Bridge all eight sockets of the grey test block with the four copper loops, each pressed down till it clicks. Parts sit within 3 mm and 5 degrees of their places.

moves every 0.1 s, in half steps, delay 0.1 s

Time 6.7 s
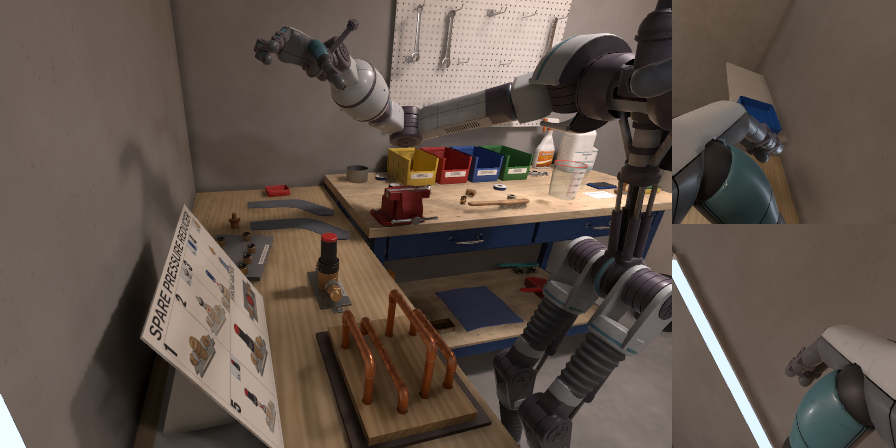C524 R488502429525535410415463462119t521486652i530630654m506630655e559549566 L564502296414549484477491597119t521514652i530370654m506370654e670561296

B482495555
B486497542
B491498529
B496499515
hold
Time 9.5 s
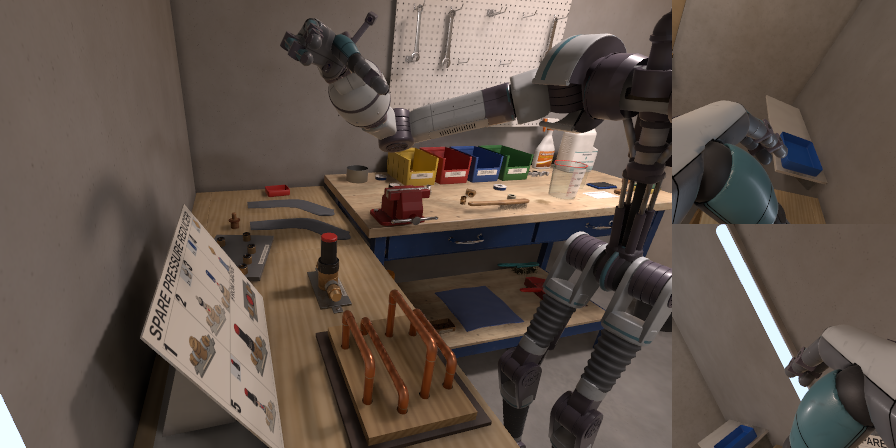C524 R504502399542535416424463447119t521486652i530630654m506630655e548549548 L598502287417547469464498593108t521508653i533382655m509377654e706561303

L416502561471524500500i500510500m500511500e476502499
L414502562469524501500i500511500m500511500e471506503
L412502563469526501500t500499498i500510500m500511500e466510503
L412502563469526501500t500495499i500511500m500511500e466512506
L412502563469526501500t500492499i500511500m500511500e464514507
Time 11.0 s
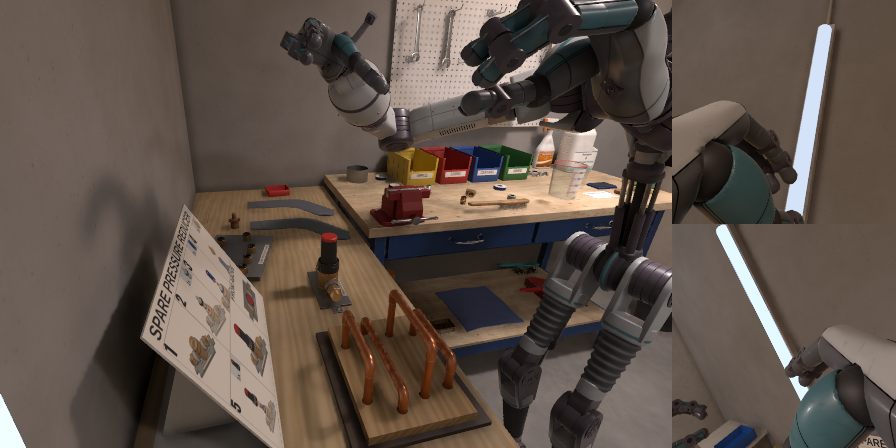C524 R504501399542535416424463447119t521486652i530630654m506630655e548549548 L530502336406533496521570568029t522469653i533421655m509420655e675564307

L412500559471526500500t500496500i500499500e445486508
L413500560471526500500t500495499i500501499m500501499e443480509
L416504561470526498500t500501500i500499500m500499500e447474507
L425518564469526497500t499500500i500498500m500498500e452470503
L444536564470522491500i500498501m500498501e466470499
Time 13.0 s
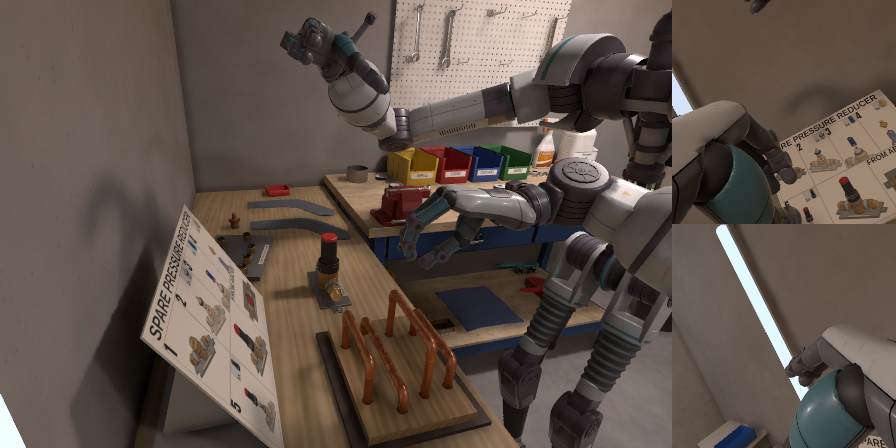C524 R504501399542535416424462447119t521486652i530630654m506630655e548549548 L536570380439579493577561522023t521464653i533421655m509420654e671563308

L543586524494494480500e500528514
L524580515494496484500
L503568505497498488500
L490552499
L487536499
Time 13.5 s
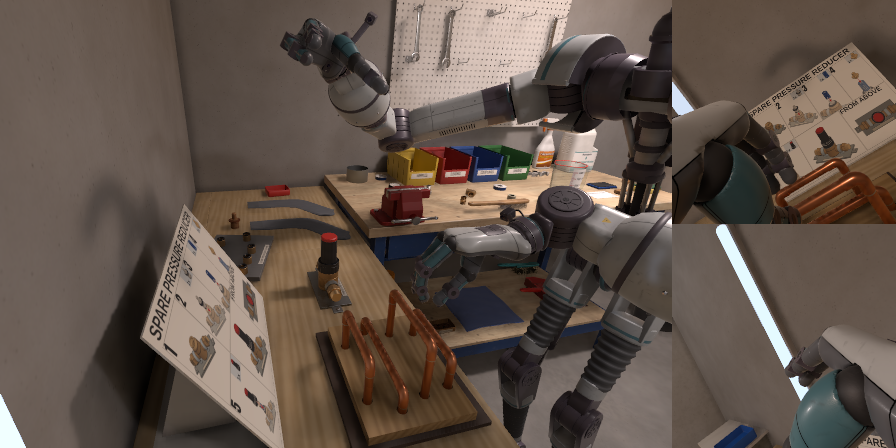C524 R504501399542535416424463447119t521486652i530630654m506630655e548549548 L543591384452587487584550522023t521464653i533421655m509420654e671570311

L492520498
hold
hold
hold
L488508496
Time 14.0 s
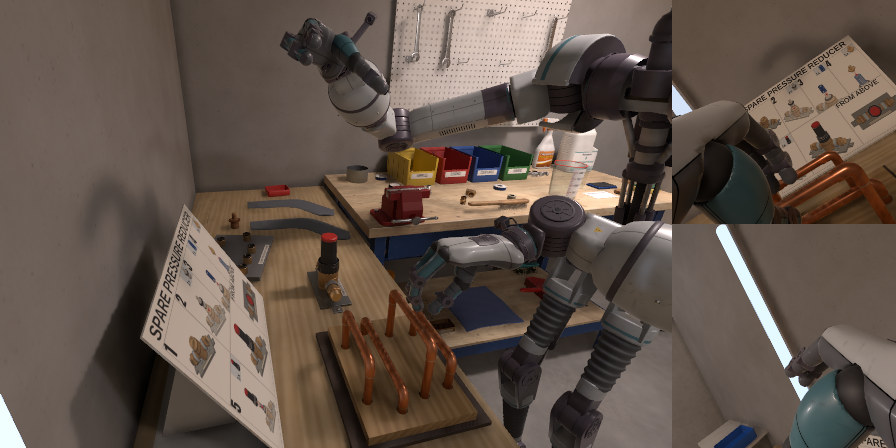C524 R504501399542535416424463447119t521486652i530630654m506630655e548549548 L542595384452587487584550522023t521464653i533421655m509420654e671572313

L475516495499498503500e490504507
L473522496e490506507
L481522496501500502500
L492518498
hold
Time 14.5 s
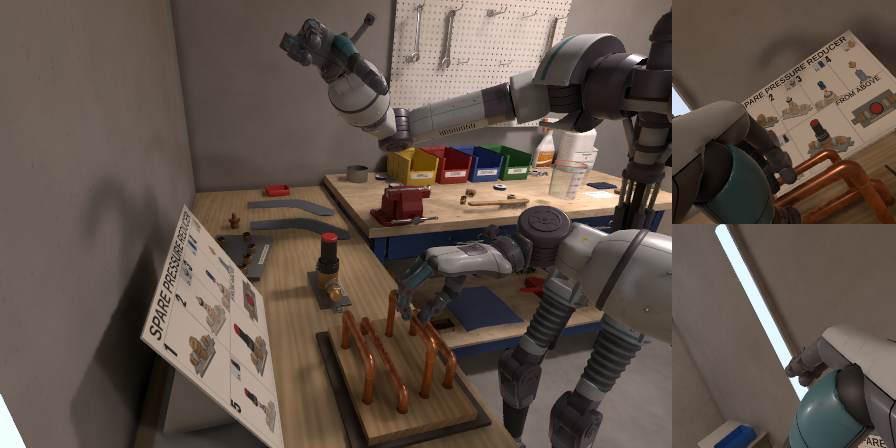C524 R504502399542535416424463447119t521486652i530630654m506630655e548549548 L537599383451586487583551523023t521464653i533421655m509420654e670573314

L500498500
Lt500499501i500502500m500501500
Lt500496501i500506500m500505500
Lt500495500
Lt500494500i500506500m500505500
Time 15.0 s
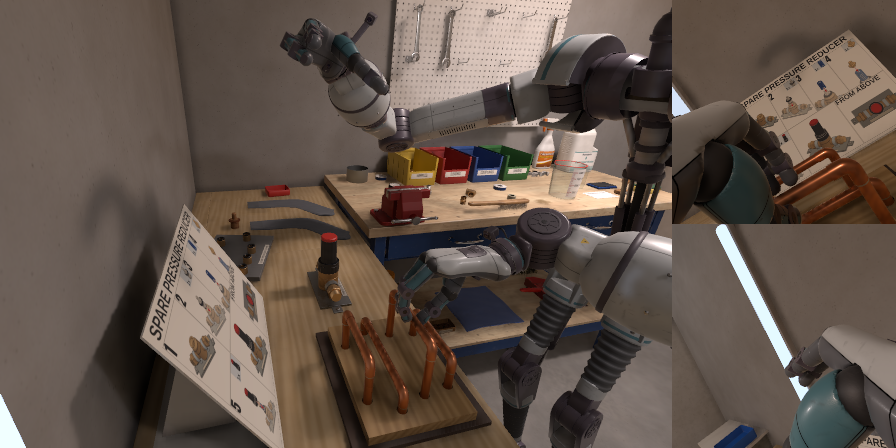C524 R504502399542535416424463447119t521486652i530630654m506630655e548549548 L537599383451586488583551523018t521462654i533424655m509423654e670573314

Lt500494500i500506500m500505500
Lt501500500i500501500m500505500
Lt501495498i500504498m500501499
Lt501487495i499507497m500504497
Lt502478493i498510496m500507496
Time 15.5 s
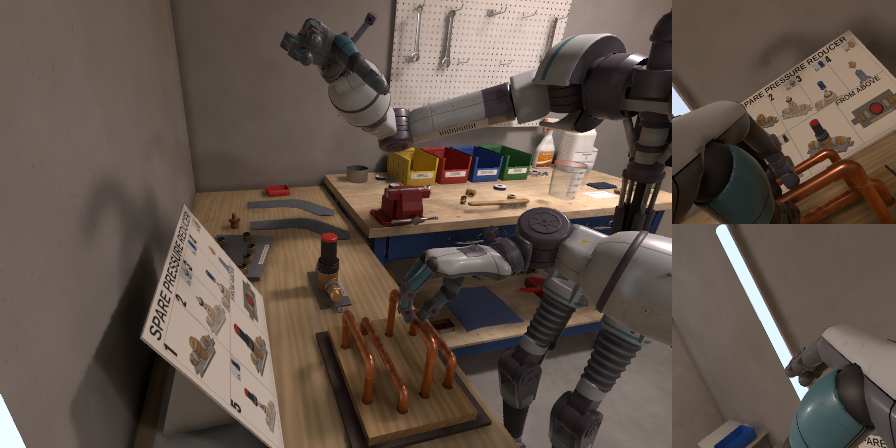C524 R504502399542535416424463447119t521486652i530630654m506630655e548549548 L537599383451586488583551523012t521460653i534428655m509427654e670573314

Lt502477492i498511496m499509496
Lt502479493
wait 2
L500484500
L500468500
L500452500
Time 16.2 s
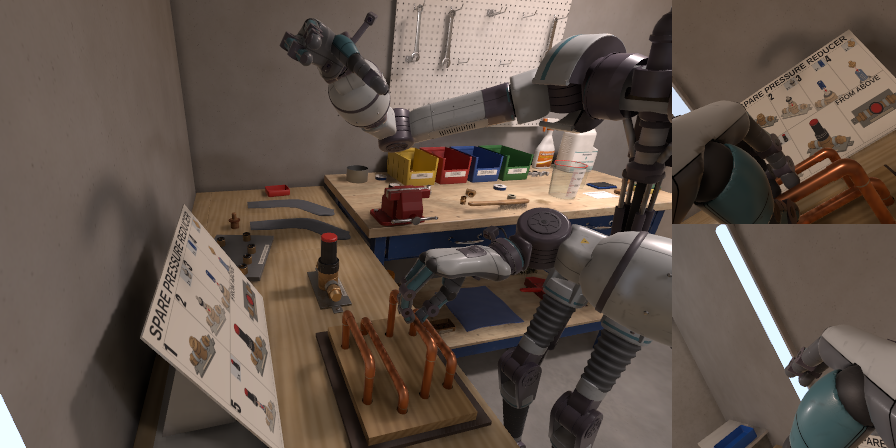C524 R504502399542535416424463447119t521486652i530630654m506630655e548549548 L537599383451586488583551523010t521458653i534428655m508427654e670573314

L504450502
L506450501e488478489
L506458501e489478491
L503476501
hold
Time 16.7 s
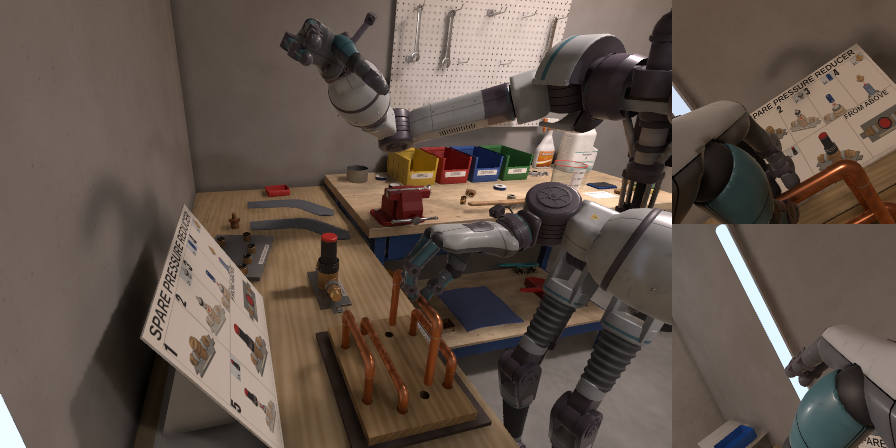C524 R504502399542535416424463447119t521486652i530630654m506630655e548549548 L538587383451586487583551523010t521458653i534428655m508427654e667569312

L500500500
hold
hold
hold
Ri502500500m501500500
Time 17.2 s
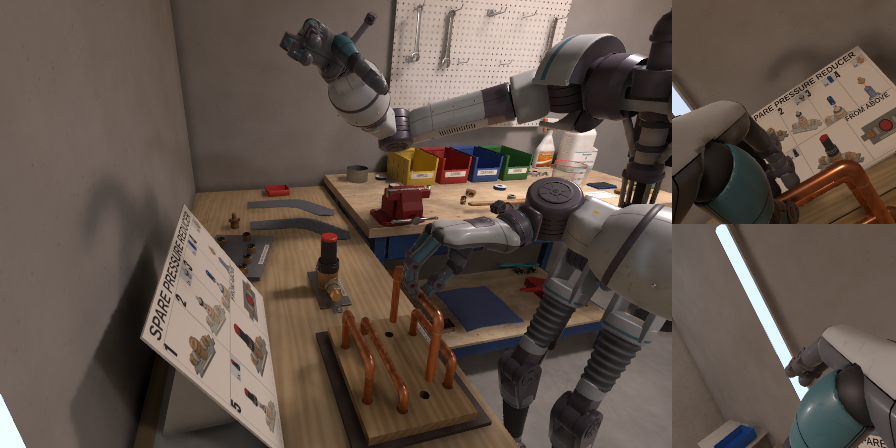C524 R504502399542535416424463447119t521486652i530630654m506630655e548549548 L538586383451586488583551523010t521458653i534428655m508427654e667568312

Ri503500500m502500500
Ri503500500m503500500
hold
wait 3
R499508481507502503500t500501500i500496501m500498500 L502480499
R497516459515502504500t500505501i500492501m500495500 L503460491
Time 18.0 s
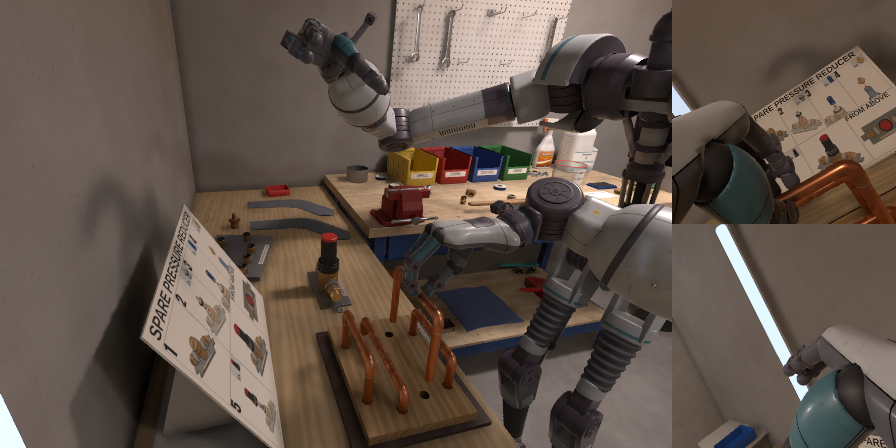C524 R504502399541535416424463447119t521486652i533629654m509630655e548549548 L538586383451586488583551523010t521458653i534428655m508427654e667568312

R495524431524504508500t500508501i500490501m500492500 L504448463
R493532413533504509500t500510501i501490500m500490500 L505450435e532452465
R495534402537506512500t500510501i501490500m500489500 L506448415e543442457
R494534401538506513500t500510500i500490500m500489500 L505446410e550440460
R496542404536508514500t500511500i500490500m500489500 L505446410e551442464
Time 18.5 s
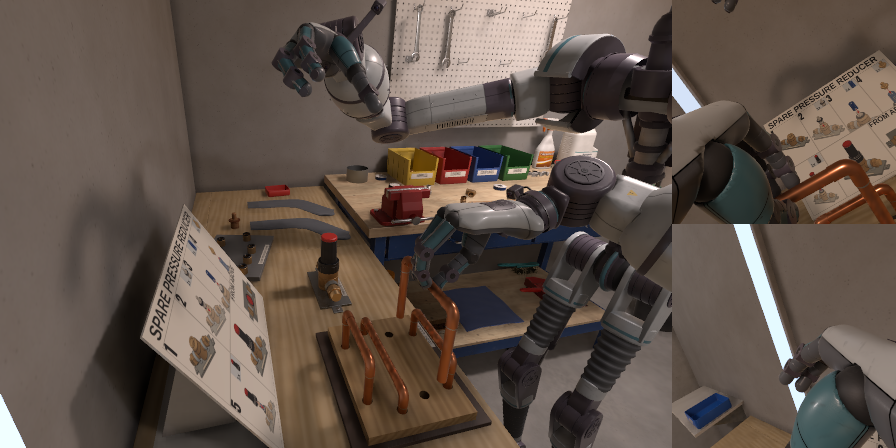C524 R502510380536557426425471441095t522499654i534613655m509617654e541539534 L539573370451586487583551523010t521458653i534428655m508427654e672559306

R499542412536510514500t500511500i500489500m500489500 L505444413e551442468
R507558428535512517500t500510500i500489500m500489500 L506448412e551446471
R517566446532514519500t500510500i500489500m500489500 L503446411e548448475
R531584470528520520500t500510500i500490500m500489500 L503444411e546448479
R539588491523522521500t500510500i500490500m500489500 L505446413e544450483
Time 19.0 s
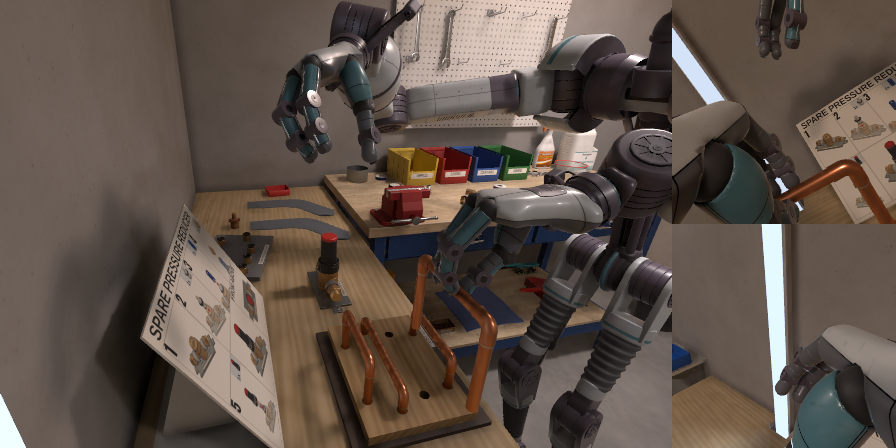C524 R503526362520581445422479441062t522515653i534596655m509599655e536529515 L540560347451586488583551523010t521458653i534428655m508427654e684545298

R545594513520522523500t500509500i500489500m500489500 L505448417e541456485
R548596526517522522500t500509500i500489500m500489500 L505454425e536464488
R550596532514522522500t500510500i500494500m500489500 L502462441e526472492
R550594532513522520500t500511500i500495500m500495500 L501472458e517480496
R550598532513522520500t500500499m500499500 L501488480500498500500e508490497
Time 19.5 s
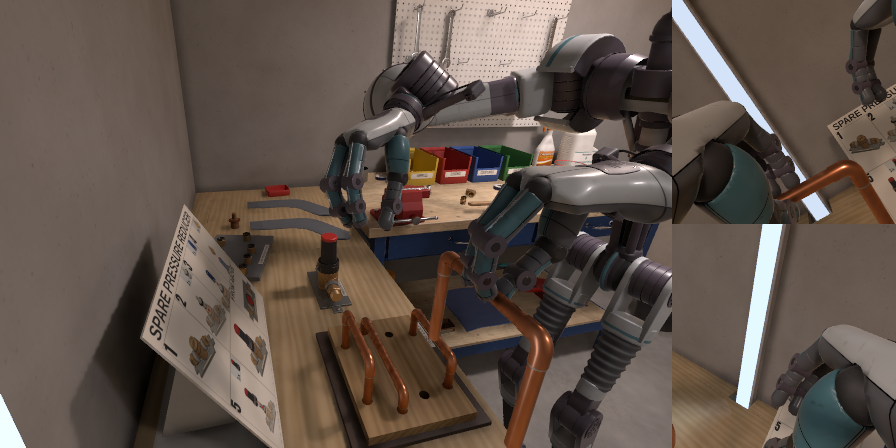C524 R514550367494590456416471454032t522530654i534582655m509582655e537535516 L541548328451586488583551522010t521458653i534428655m508427654e694534294

R549600530515522519500t500508497i499494498m500495498
R550598529516522521500t500501500i500500499m500498500 L500498500
R550598529514522522500t500502501i500501500e516552477 L500498500
R550598529514522522500t500501501e516552473
R549600530515522519500t501508498i500496499m500496498e519552468
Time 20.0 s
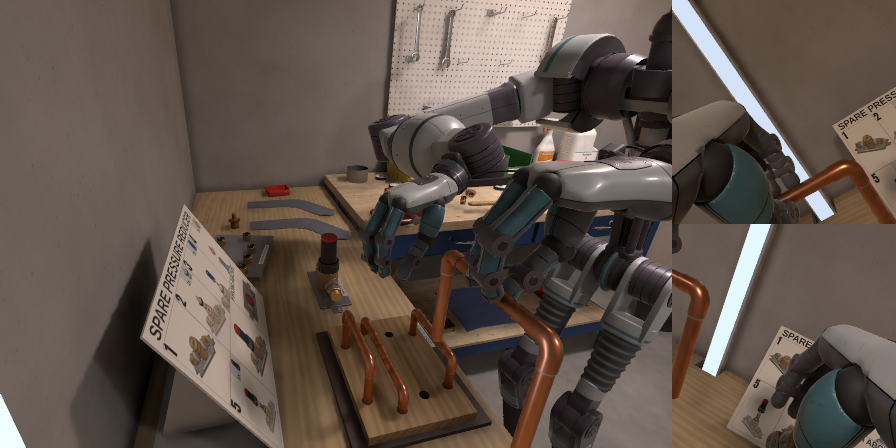C524 R525575375470590469414460467024t522535653i534579654m509579654e541548514 L541547326451586487583551523010t521458653i534428655m508427654e695533294

R547600527515522519500t500501500i500501500m501500500e521554462
R540594524514522517500i500501500m500501500e522552461
R524590518512516514500t499497501e521546470
R506576508508510509500e516534480
R491556501505506504500e512520489
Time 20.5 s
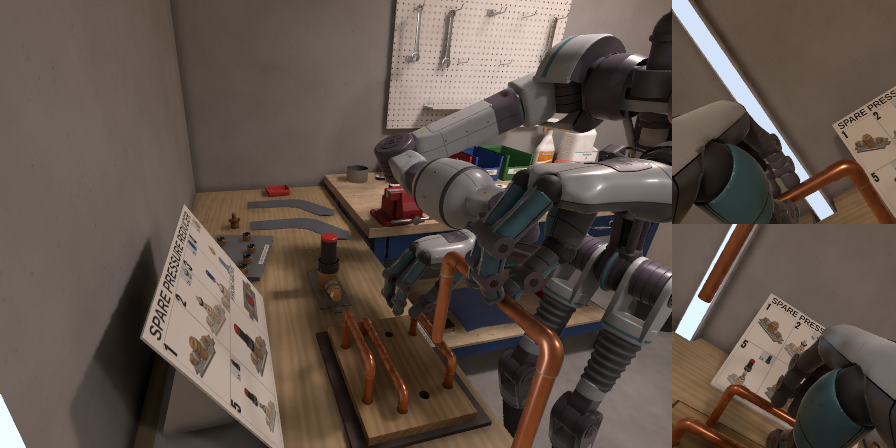C524 R534599382453587485416450477022t522536653i534579654m509579654e546562507 L541547326451586487583551523010t521458653i534428655m508427654e695533294

R487542499e508514494
R487522499
hold
hold
hold
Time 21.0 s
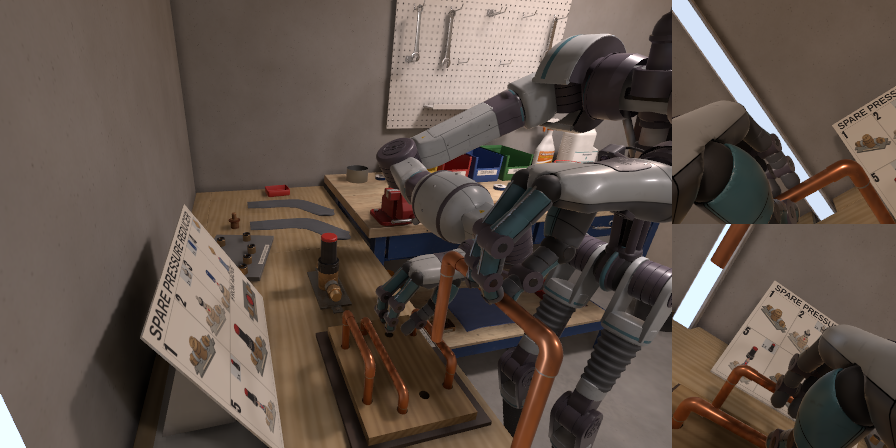C524 R531606381452587487416450478023t521536653i534579654m509580654e548565506 L541547326451586487583551523010t521458653i534428655m508427654e695533294

R499514498500498500500
R495528496
R488536496
R484534494499500498500
R484532494e503504501
